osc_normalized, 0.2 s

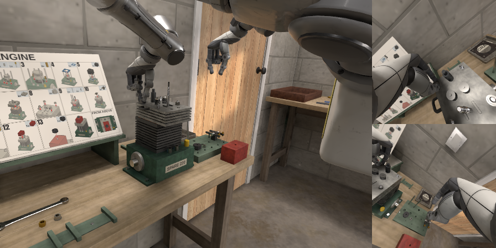R 592 -247 352, 0 0 -100, 100 0 0, 12, tips 15 31 134, 17 70 135, 7 47 80, -11 43 71. L 697 16 255, 0 1 -100, -100 3 0, 0, tips 17 -40 134, 18 -61 135, 7 -47 73, -11 -43 65. Base. Camera 42 512 422, 64 -71 -29, -73 -68 6

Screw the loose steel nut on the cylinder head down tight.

[0.000, 0.000, 0.000, 0.000, 0.000, 0.000, 0.77, 0.000, 0.000, 0.000, 0.000, 0.000, 0.000, 0.000, 0.000, 0.000, 0.000, 0.000, 0.000, -0.003, -0.003, 0.000, 0.005, 0.000, -0.610, 1.00, 0.000, 0.000, 0.000, 0.000, 0.000, 0.000, 0.000, -0.001, -0.018, 0.000, -0.006, -0.013, 0.000, 0.000, 0.000]
